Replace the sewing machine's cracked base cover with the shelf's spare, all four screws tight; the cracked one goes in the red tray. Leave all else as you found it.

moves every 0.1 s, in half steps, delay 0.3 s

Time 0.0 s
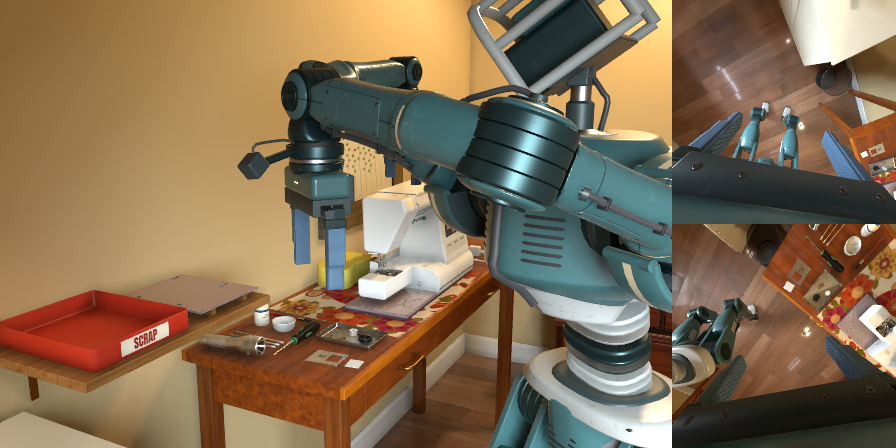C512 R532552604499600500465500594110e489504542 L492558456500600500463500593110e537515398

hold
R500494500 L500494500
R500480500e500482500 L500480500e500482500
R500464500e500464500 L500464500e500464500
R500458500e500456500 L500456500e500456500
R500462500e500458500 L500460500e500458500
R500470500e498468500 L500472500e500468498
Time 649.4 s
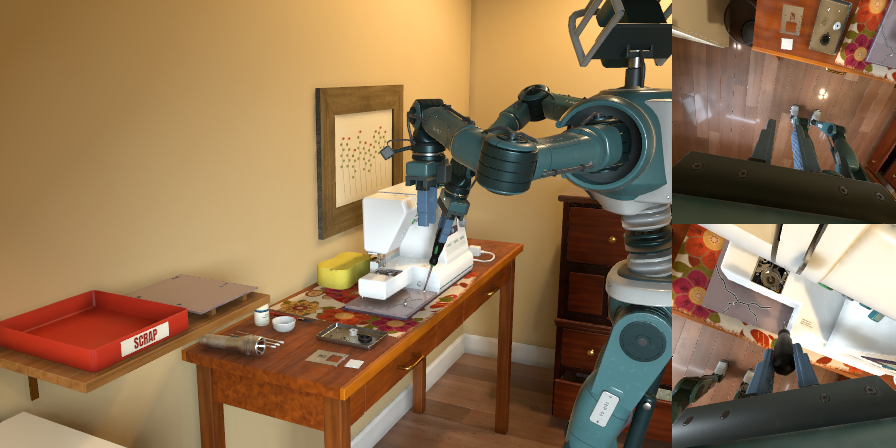C512 R567609712475595517511485598025e636519737 L542572591500600500550500586023e565533521

R502500500474602518500e507510505
R500500500474604518500
R500500498474604520500
R502500500474602520500
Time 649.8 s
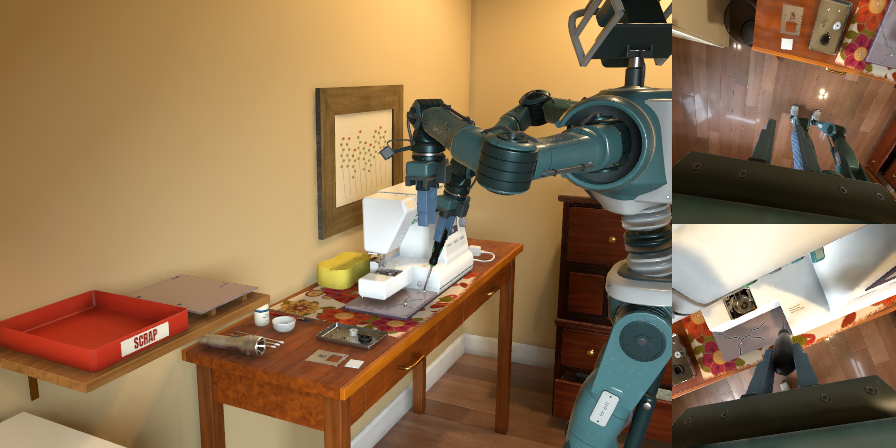C512 R567609712475595518571506570025e637522738 L542572591500600500550500586023e565533521

R502498500474602520500
R500500500474602518500e507518505
R500500498474602518500
R500500500474602520500
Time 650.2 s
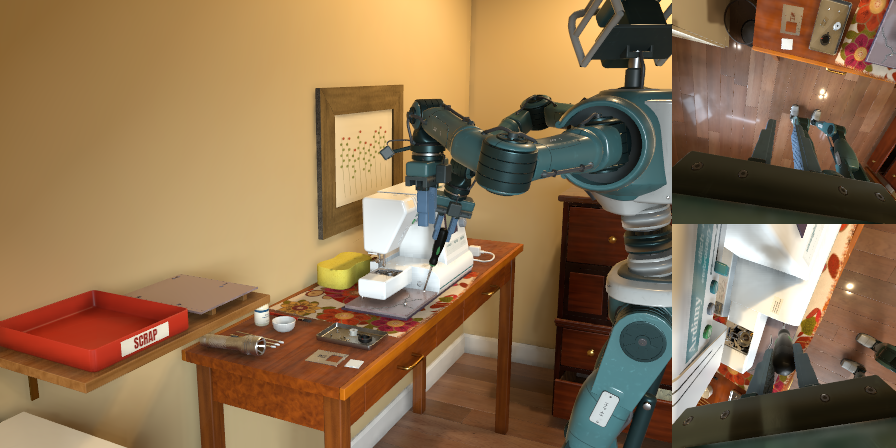C512 R567609712475595518597526498025e639525739 L542572591500600500550500587023e565533521

R500500500474604520500e509516505
R500500500474604520500
R500500498474602518500
R502500498474602518500e506516503
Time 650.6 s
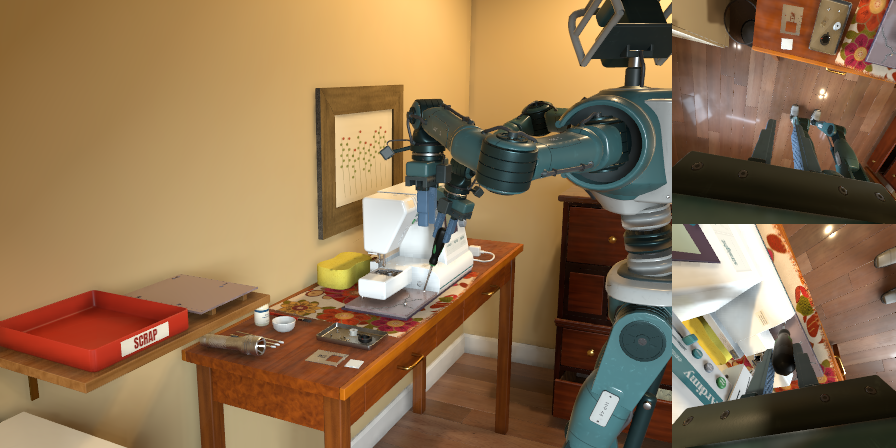C512 R568609712475595518562530427025e640530740 L542572591500600500550500586023e565533521

R500500500474602520500
R500498500474602520500
R500500498474604518500
R500500498474604518500e506518501
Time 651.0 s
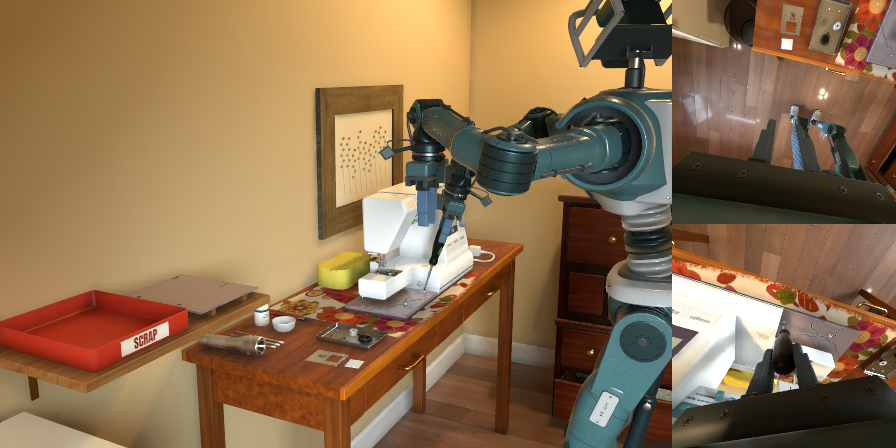C512 R568609712475595518478512403025e642535741 L542572591500600500550500586023e565533521

R500500500474602518500
R500500500474602518500
R500500500474602520500e504520500
R498498500474604520500
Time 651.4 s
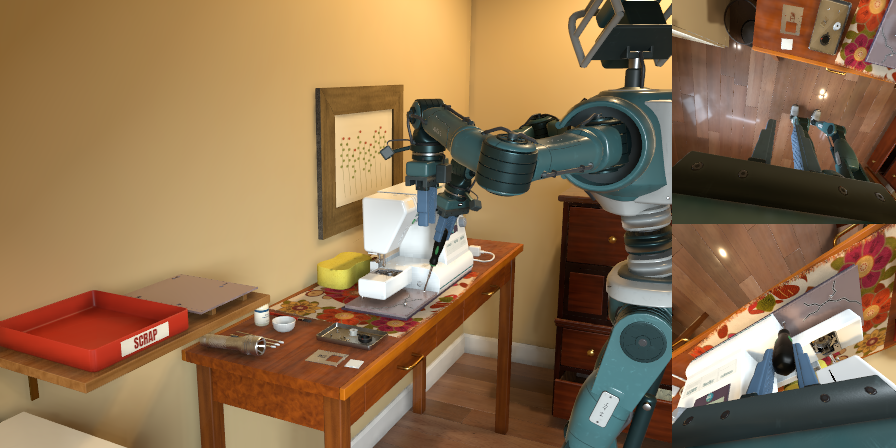C512 R567608712475595518417488446025e643540741 L542572591500600500550500586023e565533521

R500500500476596518500
R500504500485560511500
R498508500
R498504500498502500500
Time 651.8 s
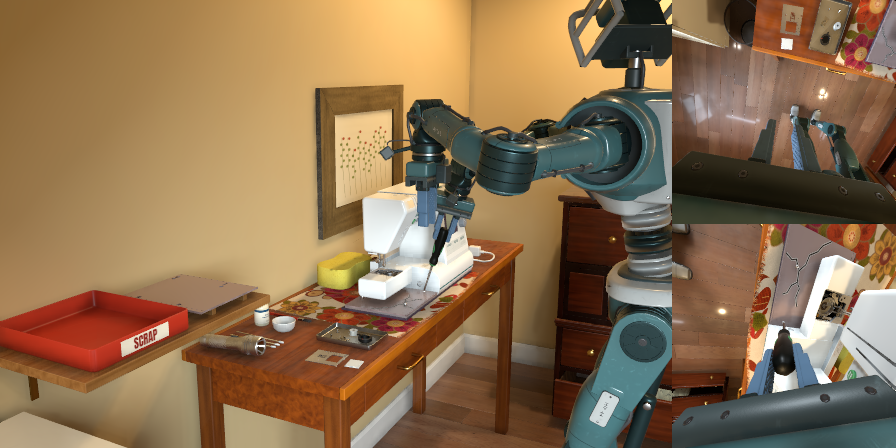C512 R567608712475595518407471522025e644545741 L542572591500600500550500586023e565533521

hold
R498504500500500500500
hold
hold
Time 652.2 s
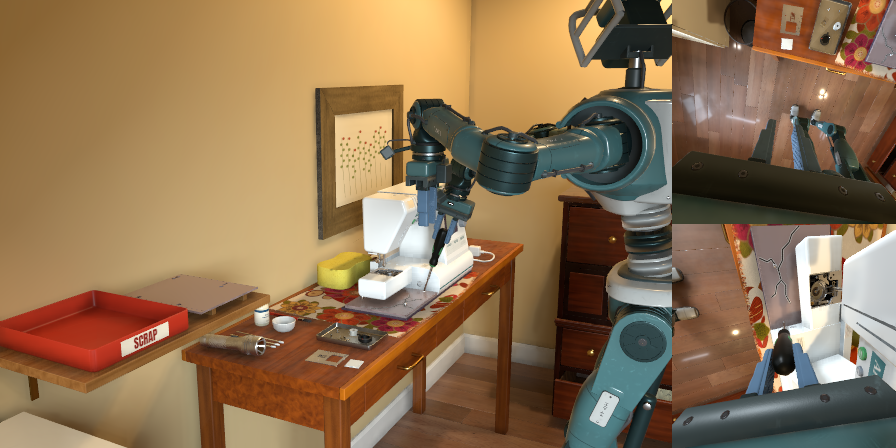C512 R567609712475595518413470540025e644546741 L542572591500600500550500586023e565533521

R500504502511456493500
R500504500521412484500e496478502
R500504500526398482500
R500504500526396482500
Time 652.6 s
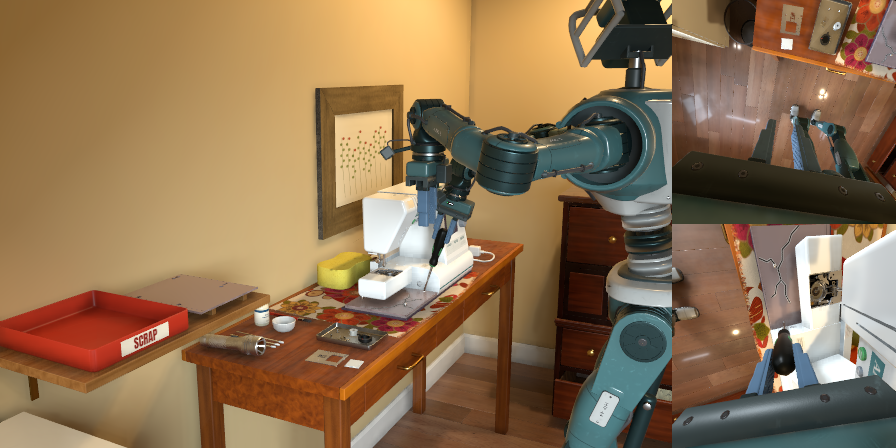C512 R567609712475595518409471528025e644545741 L543572591500600500550500586023e565533521

R500504500526396480500
R500504500526396480500e492474499
R500504502526394482500
R500504502526394482500
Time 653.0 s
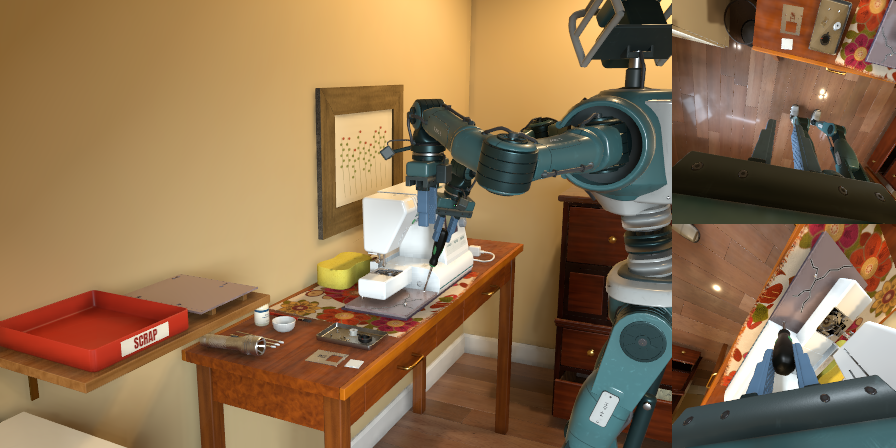C512 R567609712475595518414486452025e643540741 L543572591500600500550500586023e565533521

R500504502526396480500
R500504500526396480500e492476497
R500504500526396482500
R500504500526396482500
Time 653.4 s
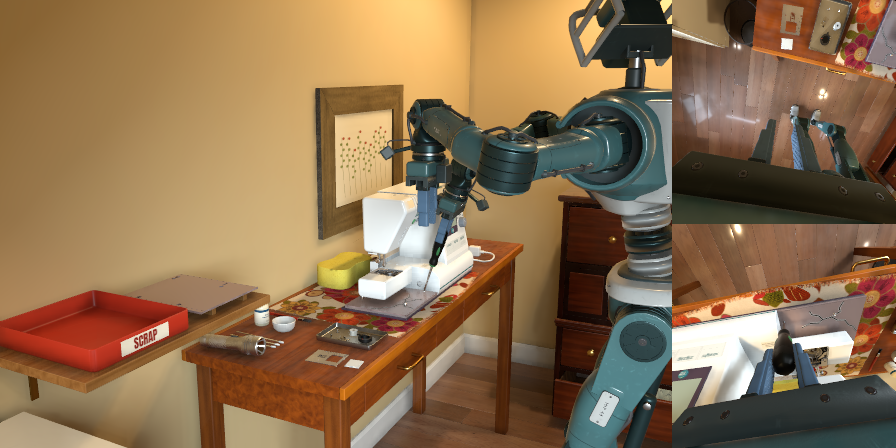C512 R568609712475595517473510404025e641535741 L543572591500600500550500586023e565533521

R498504502526396480500
R498504502526396480500e489478493
R500504500526396482500
R500504500526396482500
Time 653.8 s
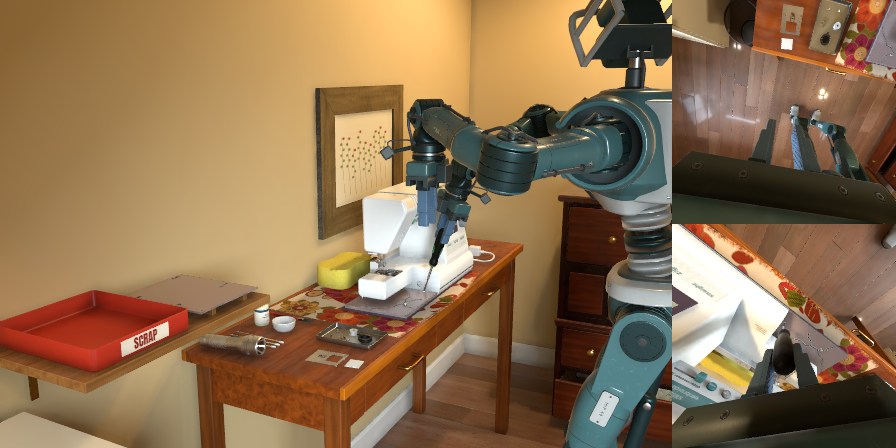C512 R568609712475595518549528418025e640531740 L543572591500600500550500586023e565533521

R498504500526396480500
R498504502526398480500e493480495
R498504502526398482500
R498504502526396482500
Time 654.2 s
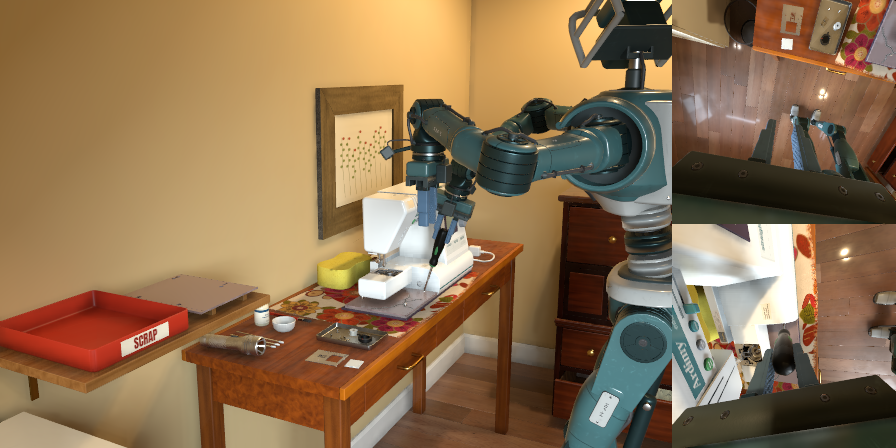C512 R567609712475595518594528483025e639526739 L543572591500600500550500587023e565533521

R498504500528396481500e489482491
R498504500528396481500
R498504500526396480500
R498504502526398480500
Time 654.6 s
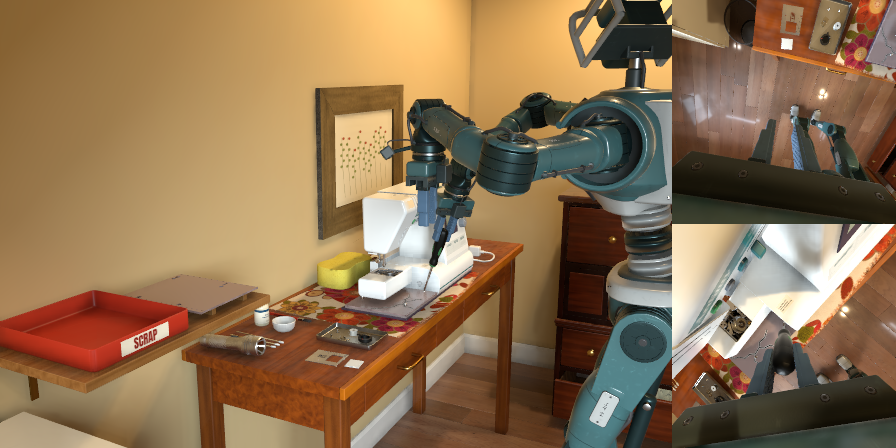C512 R567609712475595517581511558025e637522738 L543572591500600500550500586023e565533521

R498504500526398482500
R500504500526396482500e500502500
R500504500526396482500
R500504502524404482500
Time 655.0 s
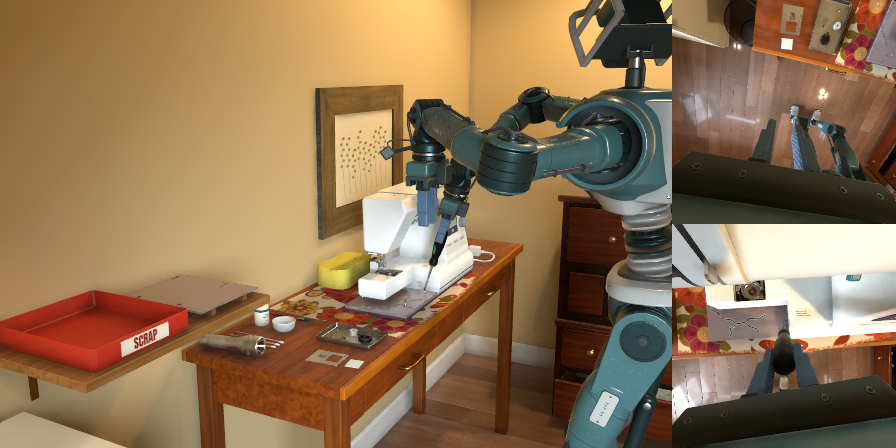C512 R567609712475595517517486598025e636519736 L543572591500600500550500586023e565533521

R498500502515440489500
R498496500504486498500
R500496500491540507500
R500496500479582516500
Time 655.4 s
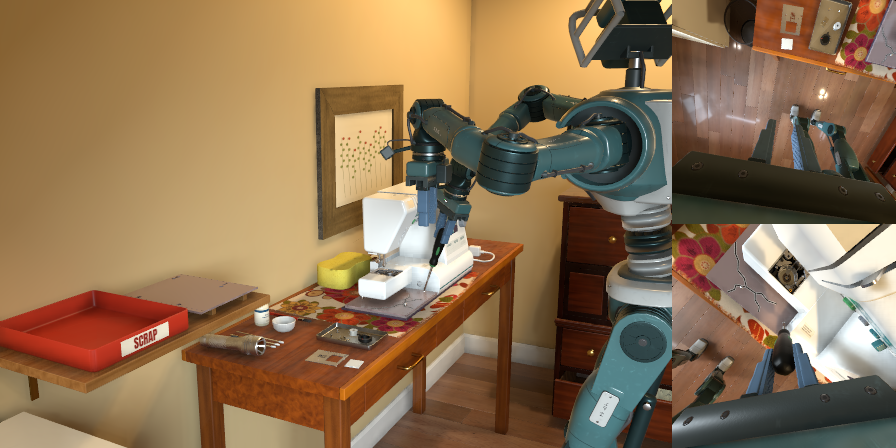C512 R567609712475595517453473584025e636518736 L542572591500600500550500587023e565533521

R500500502476600520500
R500500502474602520500
R500500500472602519500e505514506
R500500500474602518500
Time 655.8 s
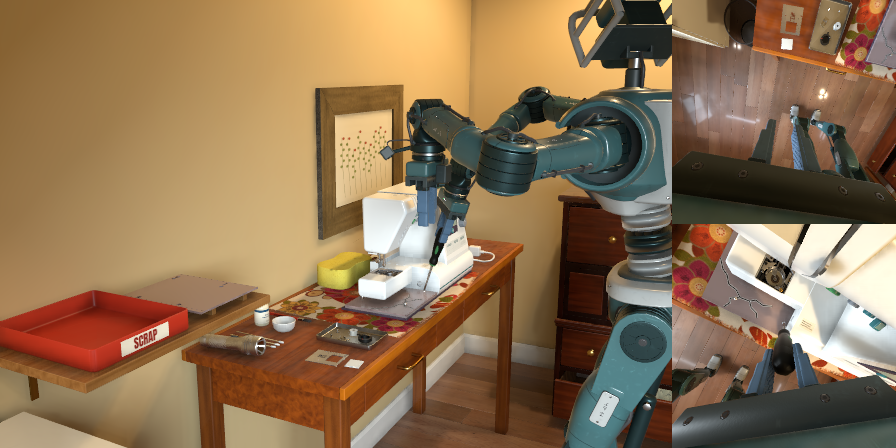C512 R567608712475595518492480598025e636519737 L542572591500600500550500586023e565533521

R500498500474602518500
R502500500474602520500
R500498500474602520500e504514504
R502500500474604518500
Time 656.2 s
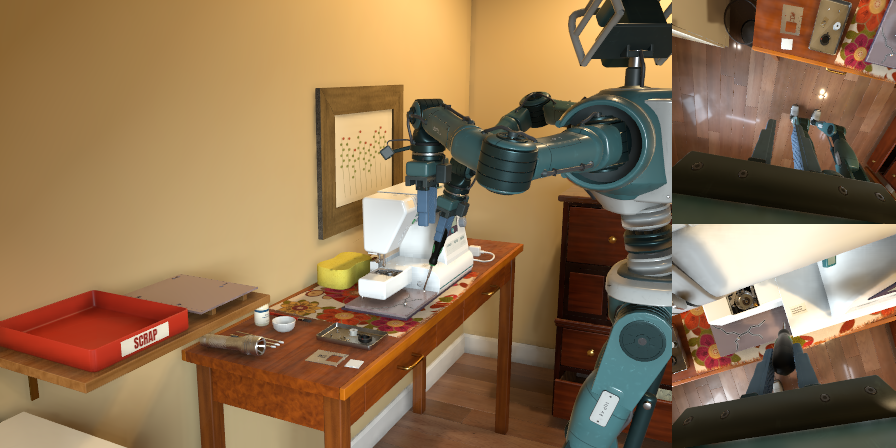C512 R567609712475595517571506570025e638524739 L542572591500600500550500586023e565533521

R500500500474604518500
R500500500474602520500
R500500500474602520500
R502500500474602520500e507518505
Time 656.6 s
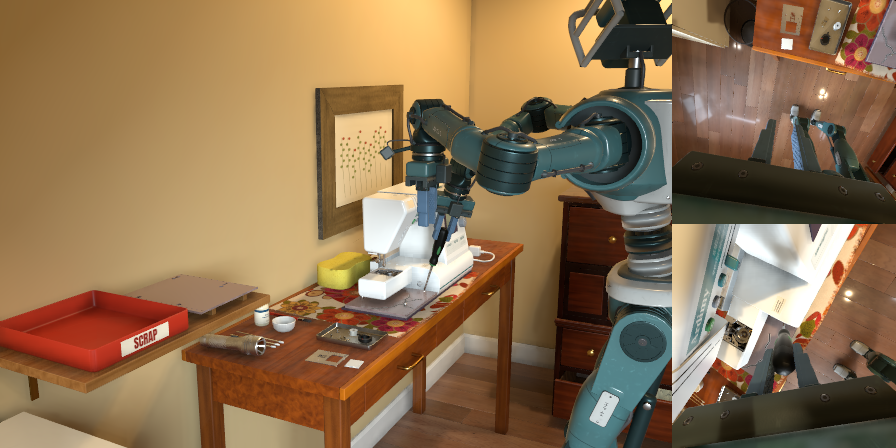C512 R567608712475595518597525498025e639528740 L542572591500600500550500587023e565533521

R500500500474602520500
R500500498474602518500
R502500498474604518500e504520502
R500500500474604518500
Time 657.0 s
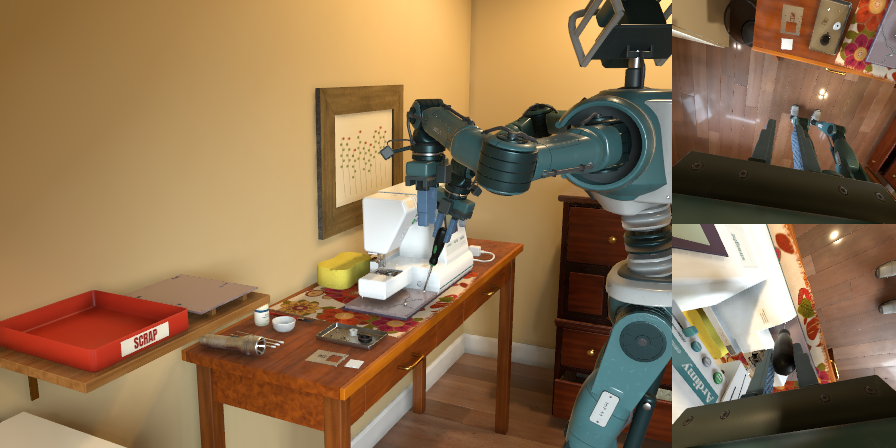C512 R567608712474595518562530427025e641532741 L542572591500600500550500586023e565533521

R500500500474602520500
R500500500474602520500e508516503
R500500498474602518500
R500498498474602518500
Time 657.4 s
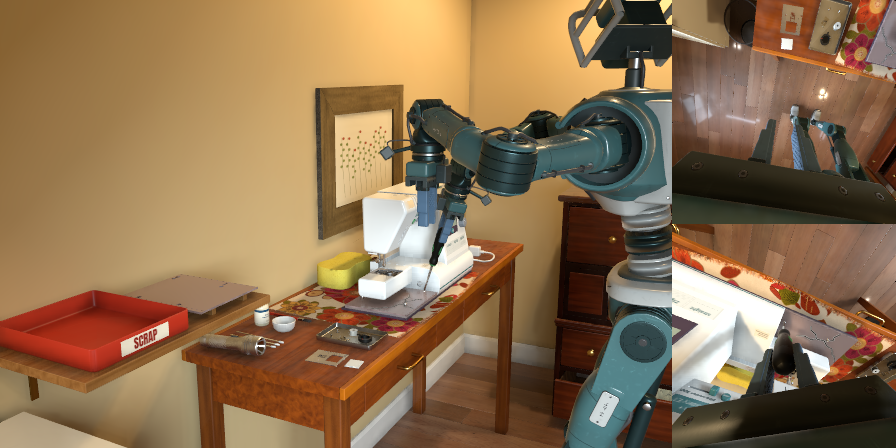C512 R568608712475595518488515402025e642537741 L542572591500600500550500586023e565533521

R500500500474604518500
R500500500474604520500e508520501
R500500500474602520500
R500500498474602518500
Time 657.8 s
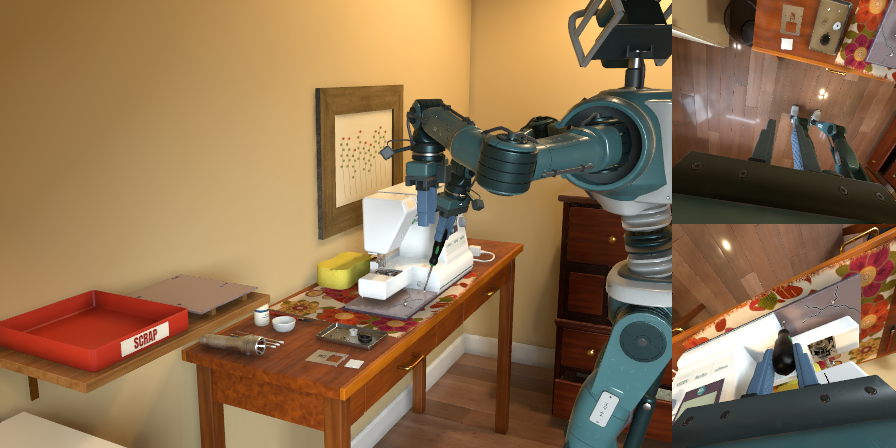C512 R568608712475595518422491438025e643542741 L542572591500600500550500586023e565533521

R500500500474602518500
R500500500476596518500e504518498
R498504500485560511500
R498506500
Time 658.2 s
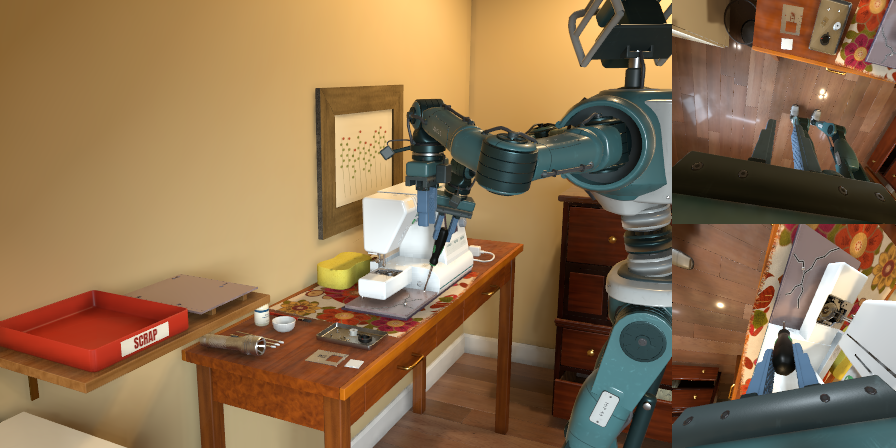C512 R568608712475595518405472513025e645547741 L542572591500600500550500586023e565533521

R498504500498504500500
hold
hold
R500504500511456491500
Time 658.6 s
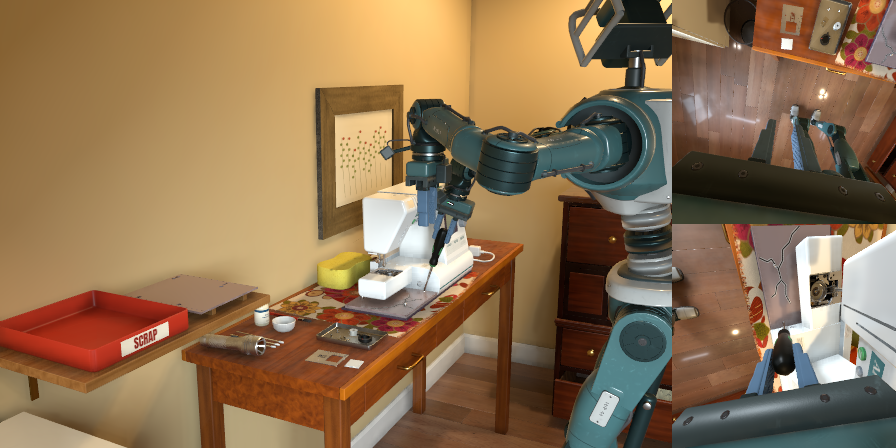C512 R567609712475595518413470540025e645548741 L543572591500600500550500586023e565533521

R500504500523412484500
R500504500526396482500
R500504500526396482500e494474503
R500504500526396482500
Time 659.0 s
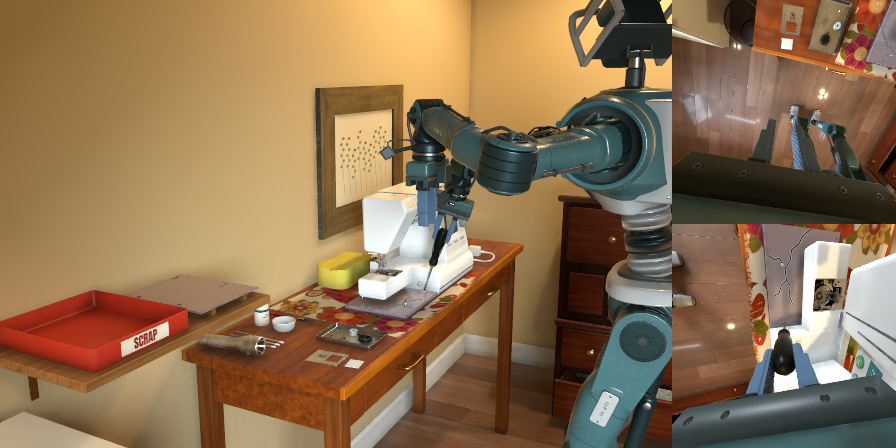C512 R567609712475595518404473509025e644547741 L543572591500600500550500586023e565533521

R500504500526396480500
R500504502526396480500
R500504502526396482500e496478500
R500504502526396482500
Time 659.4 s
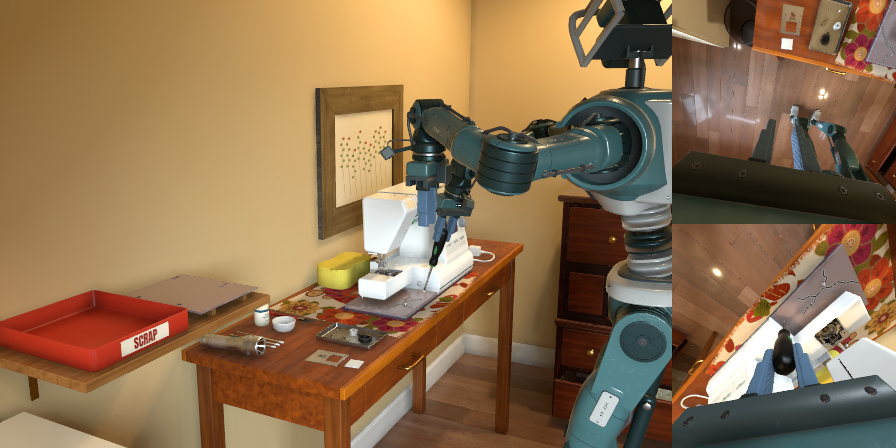C512 R567609712475595518425492435025e643541741 L543572591500600500550500586023e565533521

R500504502526396482500
R498504502526396480500e494478499
R498504500526396480500
R500504500526396482500
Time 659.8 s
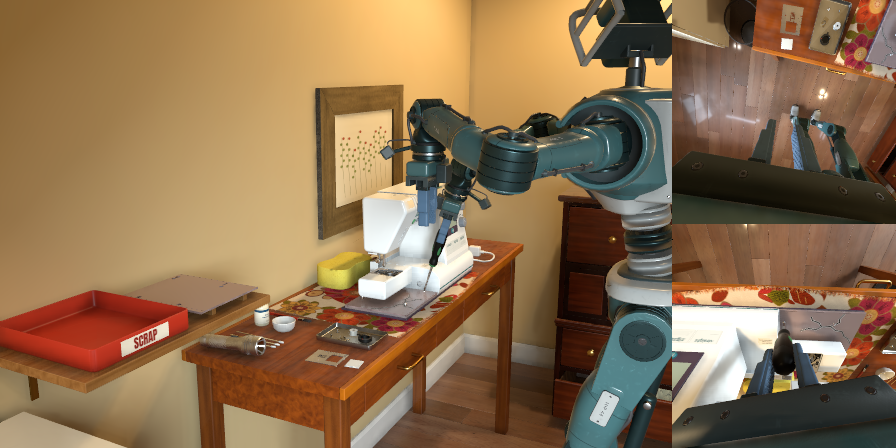C512 R568609712475595518483513402025e642538741 L543572591500600500550500586023e565533521

R500504502526396482500e494476499
R498504502526396482500
R498504500526398480500
R498504500526398482500
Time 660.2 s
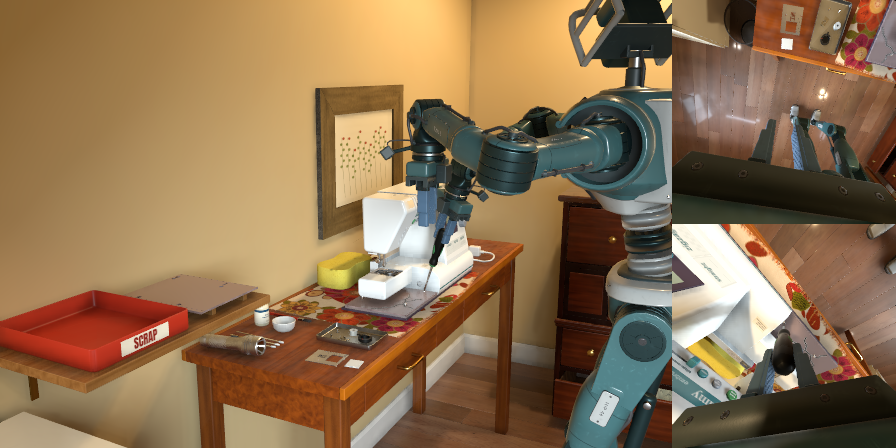C512 R568609712475595518565530430025e641532741 L543572591500600500550500586023e565533521

R498504502526396482500
R498504502526396482500e493476495
R498504500526398482500
R498504500526398482500
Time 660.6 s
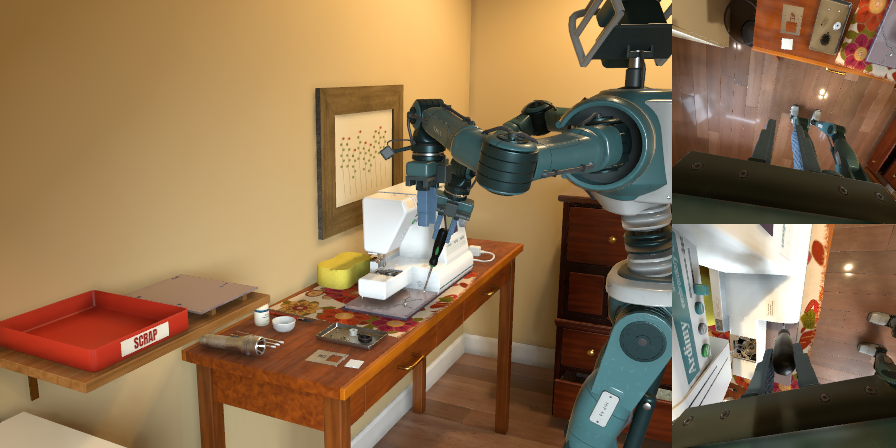C512 R567609712475595517597525502025e639528740 L543572591500600500550500586023e565533521

R498504500526396482500
R498504502526396482500
R498504500526396482500
R498504500526398482500e491478491
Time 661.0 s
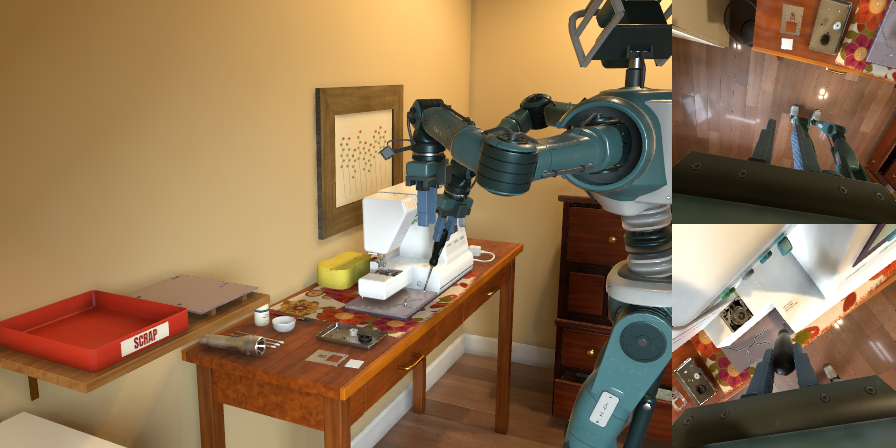C512 R567609712475595517568505573025e638523738 L543572591500600500550500586023e565533521

R498504500528398481500
R498504500526396482500
R498504500524404482500
R498500500515440489500
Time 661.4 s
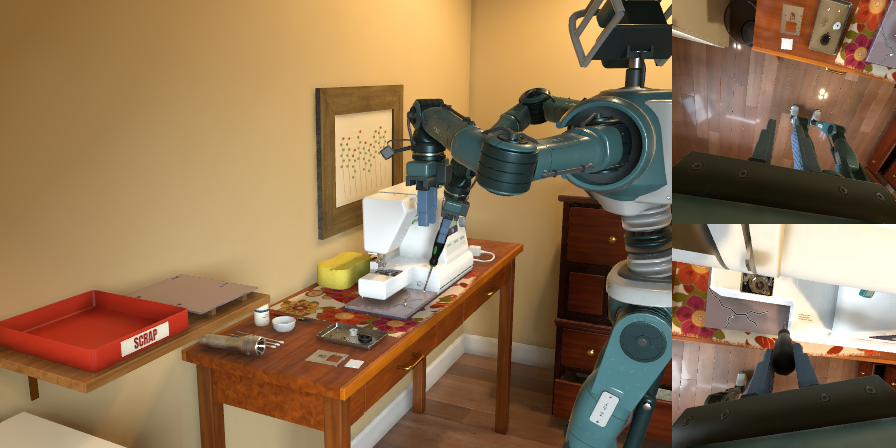C512 R567609712475595517507484598025e636520737 L543572591500600500550500586023e565533521

R500496500504486498500
R500496502491540509500
R500496502479582516500
R500498500474598518500
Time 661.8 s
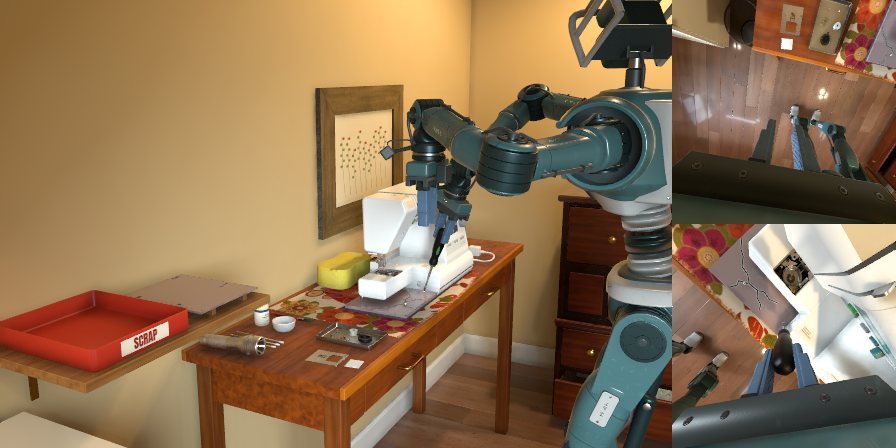C512 R567609712475595517454473584025e635517736 L542572591500600500550500586023e565533521

R500500500474602518500e505512506
R500500500474602520500
R500500500474602520500
R500500500474602518500
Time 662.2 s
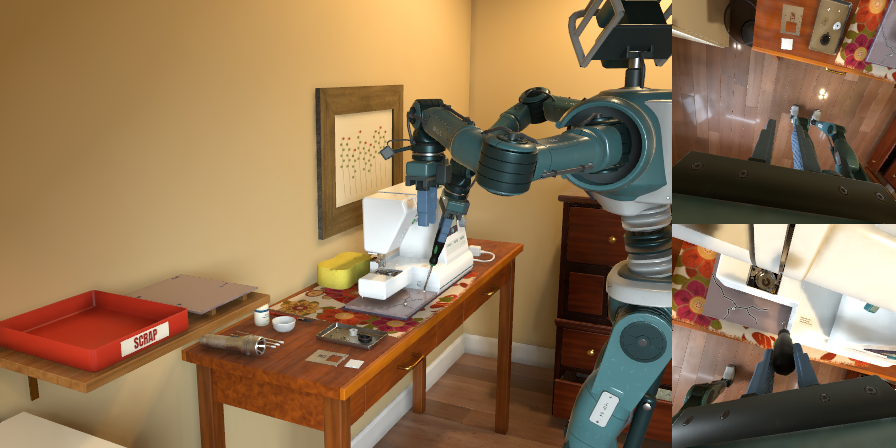C512 R567608712475595517511485598025e636520737 L542572591500600500550500586023e565533521

R500500500474604518500e507512505
R502500500474604518500
R500498500474602520500
R500500500474602520500
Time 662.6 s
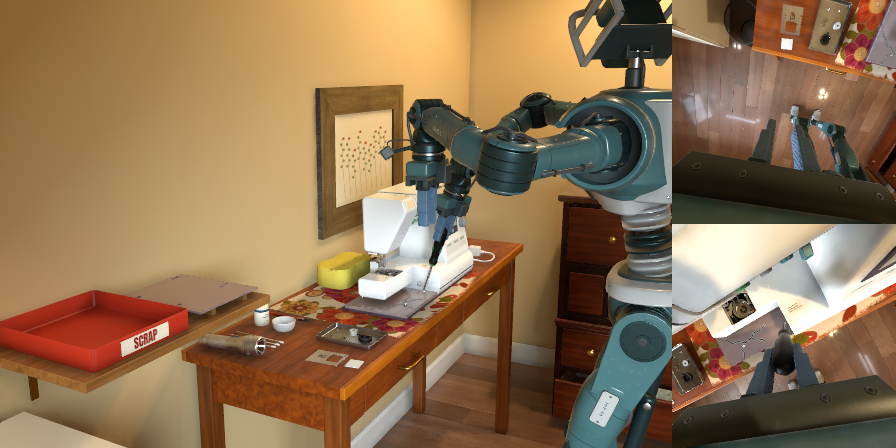C512 R567609712475595518583512554025e638524739 L542572591500600500550500586023e565533521

R502502500474602520500
R502500500474602518500e504516504
R500500500474602520500
R500500500474604520500
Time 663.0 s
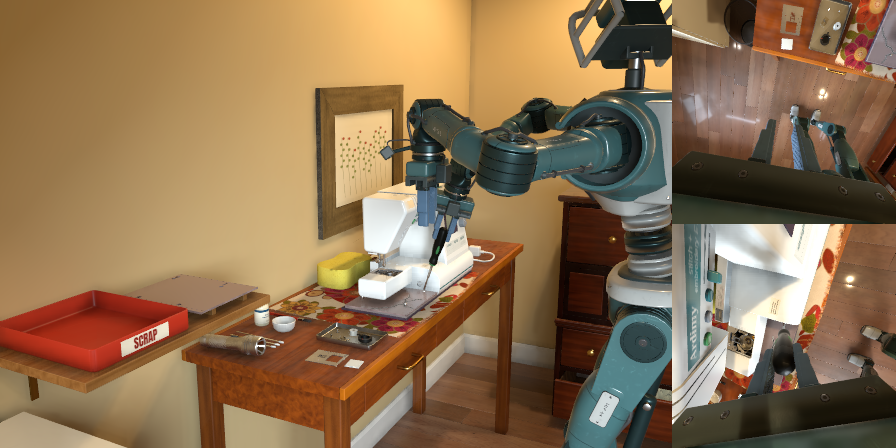C512 R568608712475595518593529478025e640528740 L542572591500600500550500587023e565533521

R500500500472604519500
R500500500472602519500e506516503
R500500498474602520500
R500498498476602520500
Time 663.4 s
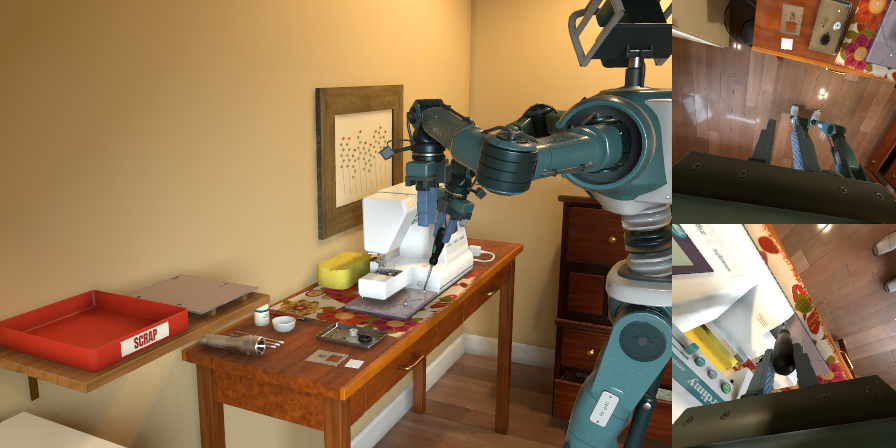C512 R568608712475595517545527415025e641533741 L542572591500600500550500586023e565533521

R500500500474602518500
R500500500474604518500e502518500
R500500500474604518500
R500498498474602518500
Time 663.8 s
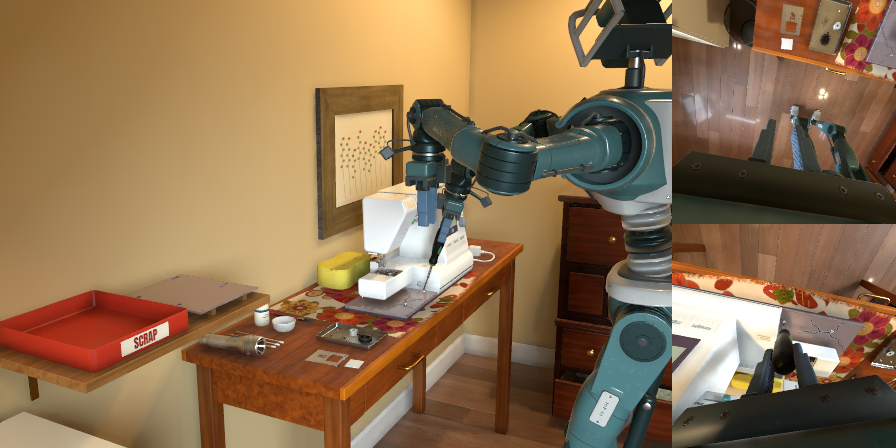C512 R567608712474595518479512403025e642536741 L542572591500600500550500586023e565533521

R502500500474602518500
R500500500474602520500e506520499
R498500500474602520500
R500500498474604518500
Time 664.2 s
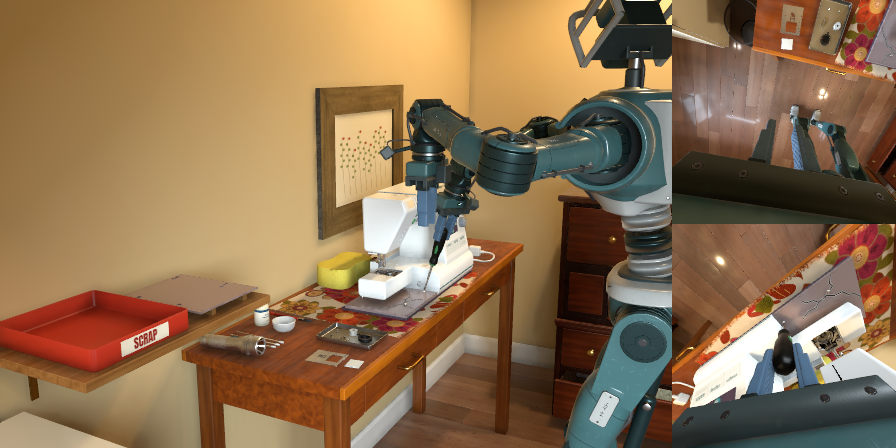C512 R567608712475595517417488446025e643540742 L542572591500600500550500587023e565533521

R500502500475596516500
R498502500485560511500e500510498
R498506500
hold
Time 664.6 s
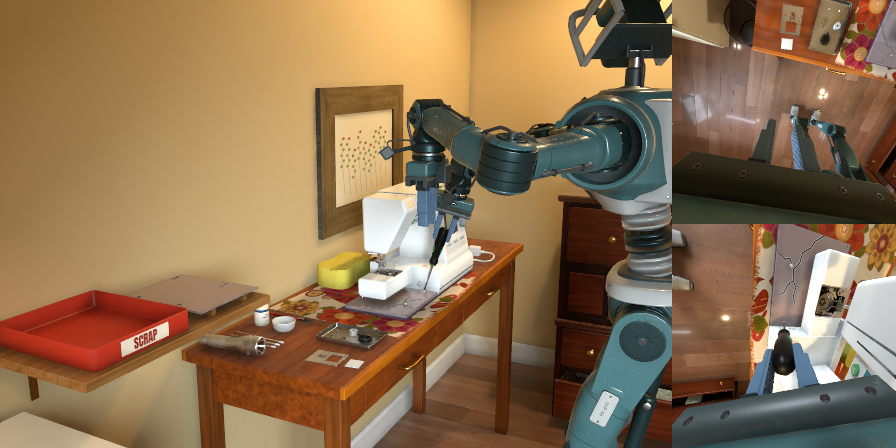C512 R567608712475595517407471522025e644546741 L542572591500600500550500586023e565533521

R498504502500500500500
hold
hold
R500504500511456493500
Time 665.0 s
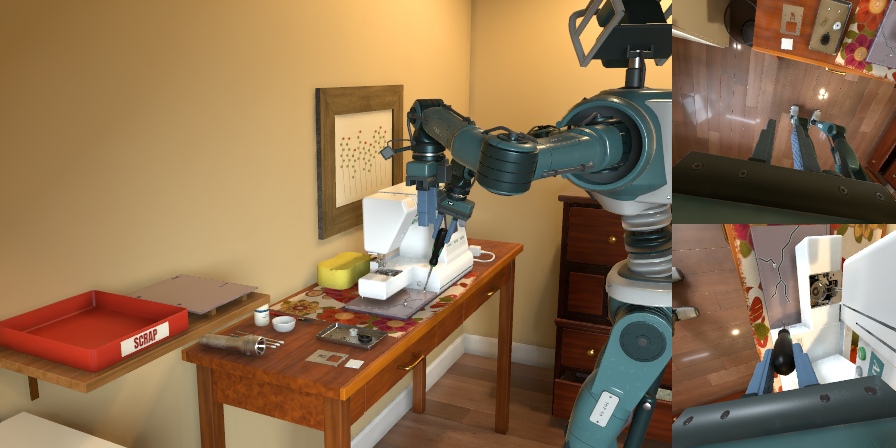C512 R567609712475595518413470540025e644547741 L543572591500600500550500586023e565533521

R500504500523412484500
R500504500526396482500
R500504500526396482500e496476502
R500504500526396482500
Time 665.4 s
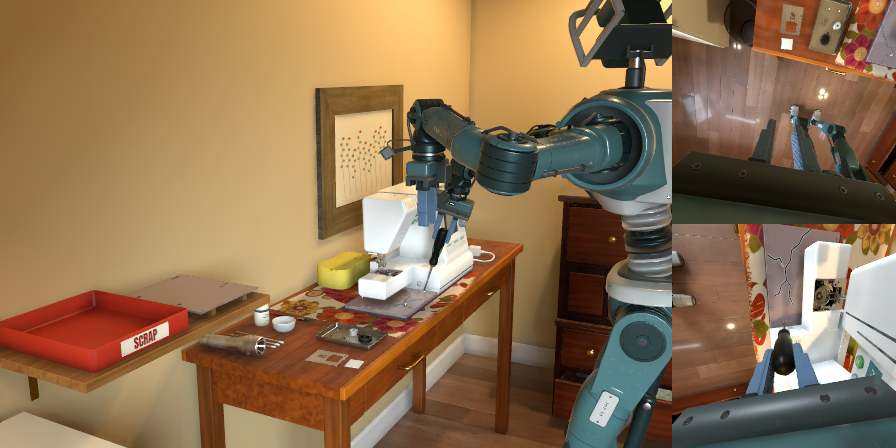C512 R567609712475595518404473509025e644545741 L543572591500600500550500586023e565533521

R500504500526396480500
R500504502526396480500
R500504502526396482500e492474499
R500504502526396482500
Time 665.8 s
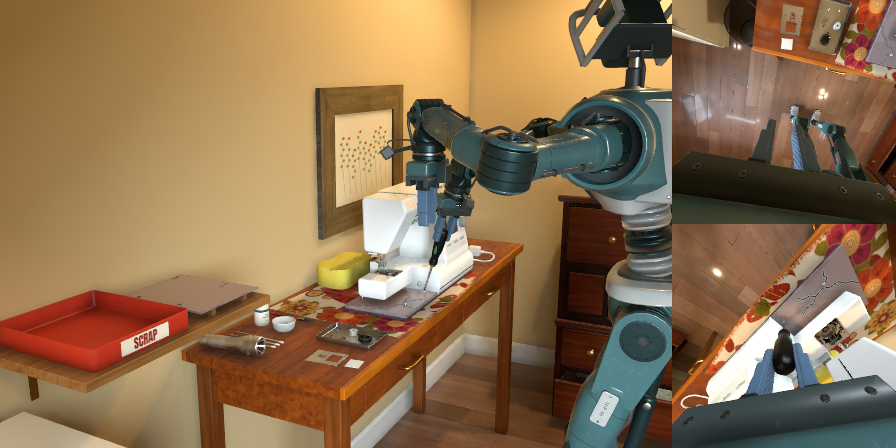C512 R567609712475595518424492435025e643540741 L543572591500600500550500586023e565533521

R500504502526396482500
R498504502526396480500
R498504500526396480500
R500504500526396482500e492476497
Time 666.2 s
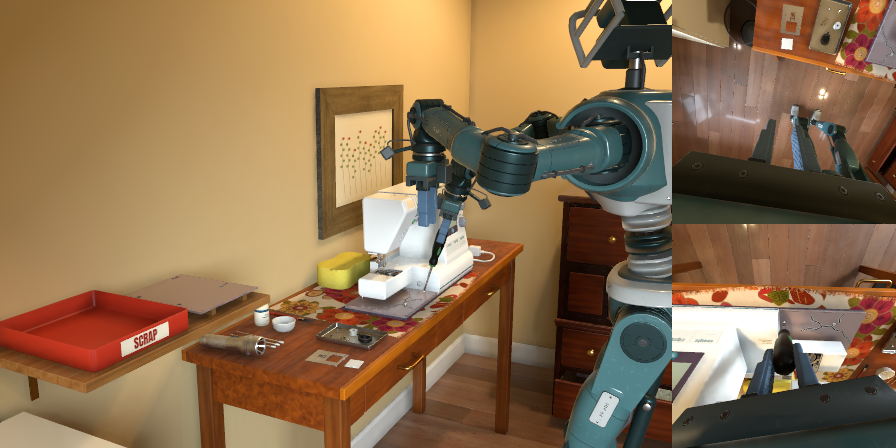C512 R568609712475595518492516402025e642535741 L543572591500600500550500586023e565533521

R500504502526396482500
R498504502526396482500
R498504502526396482500
R498504500526396482500
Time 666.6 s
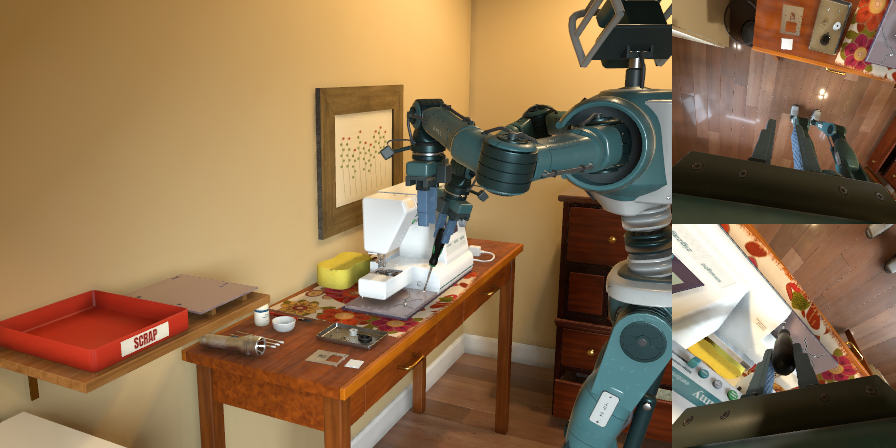C512 R568609712475595518565530430025e640530740 L543572591500600500550500586023e565533521

R498504500526396482500e493478495
R498504500526396482500
R498504500526396482500
R498504500526396482500
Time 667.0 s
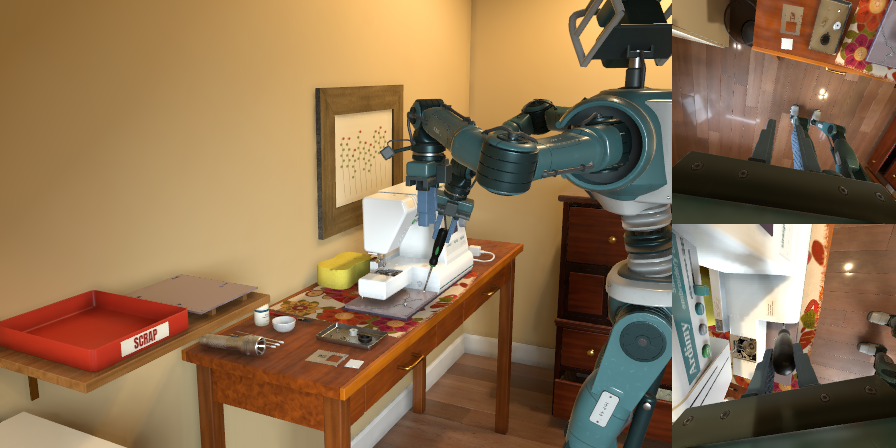C512 R567609712475595517597525502025e639526739 L543572591500600500550500586023e565533521

R498504500526396482500e491480493
R498504500526396482500
R498504500526396482500
R498504500526396482500
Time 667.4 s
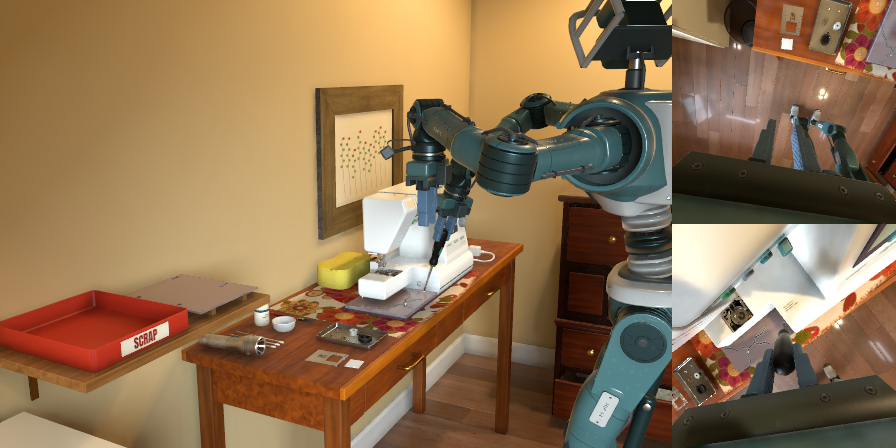C512 R567609712475595517568505573025e637522738 L543572591500600500550500586023e565533521

R498504500526398482500
R498504500526398482500
R498504500524404482500e493480491
R498500500517438488500
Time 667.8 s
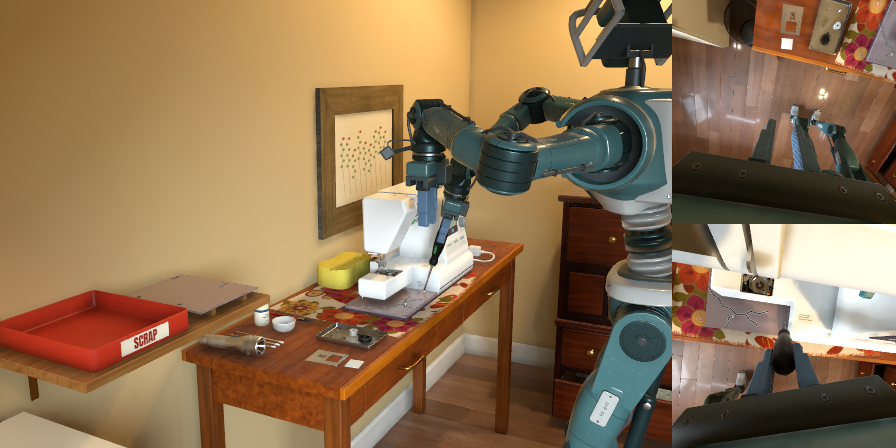C512 R567609712475595517507484598025e636520737 L543572591500600500550500586023e565533521

R500496500504484498500
R500496502491540509500
R500498502479582516500
R500500500474600518500
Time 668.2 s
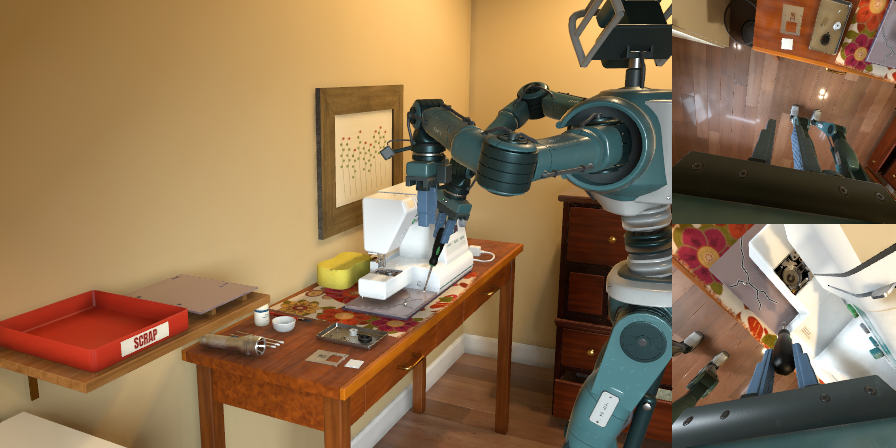C512 R567609712475595517453473584025e635516735 L542572591500600500550500587023e565533521

R500498500474602520500
R500500500474602520500
R500500500474602518500e505514506
R500500502474604518500
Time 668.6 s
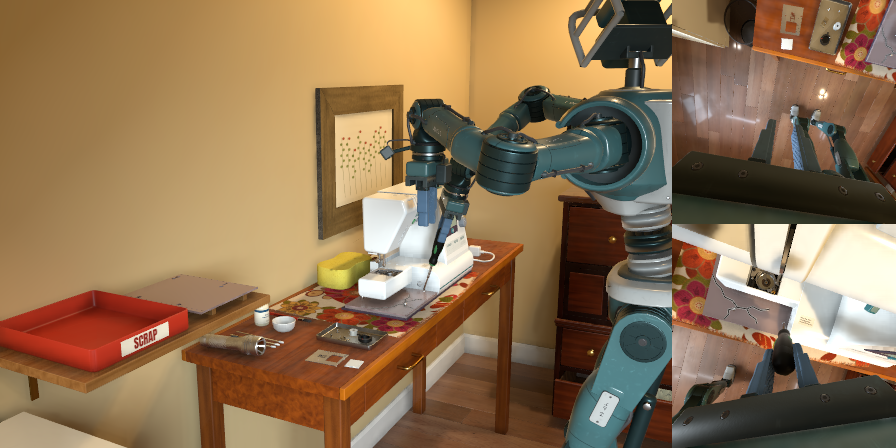C512 R567608712475595518521488597025e636520737 L542572591500600500550500586023e565533521

R500498500474604520500
R500498500474602520500e509514507
R502500500472602519500
R502500500472602521500
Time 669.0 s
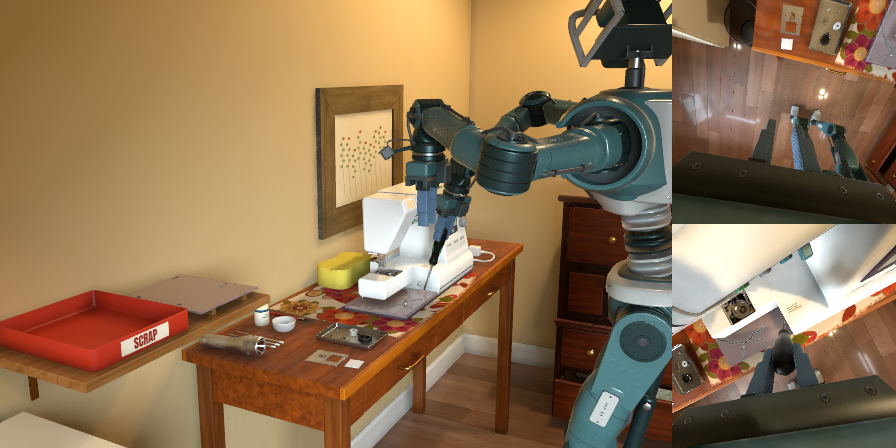C512 R567608712475595518583512554025e638523739 L542572591500600500550500586023e565533521

R502500500474602520500e504514504
R500500500474602518500
R500500498474602518500
R502502500474604518500
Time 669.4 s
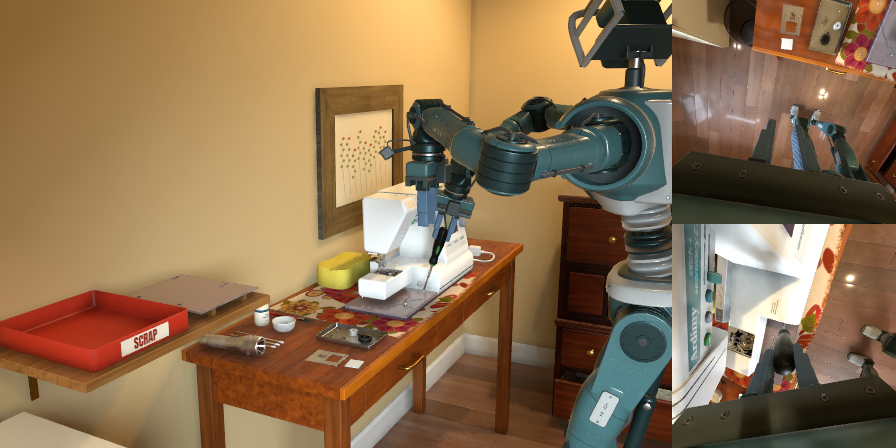C512 R568608713474595517593529478025e640527740 L542572591500600500550500586023e565533521

R500500500474604518500
R500500500474604520500e506516503
R500500498474602520500
R500498498474602518500
